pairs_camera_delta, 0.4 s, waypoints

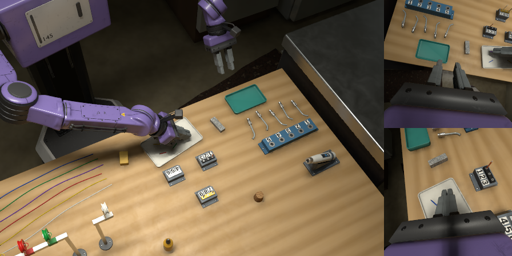R -22 22 1349, 63 21 75, 34 80 -51, 2. L 114 -203 1366, 24 86 45, -87 39 -29, 29. Camera 1199, 5 -52 -86

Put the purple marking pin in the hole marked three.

R: position x=+6 y=-20 z=-45 rotation rx=-11.9 ry=-3.0 rz=-11.0 grip=-2 | L: position x=+0 y=+0 z=+0
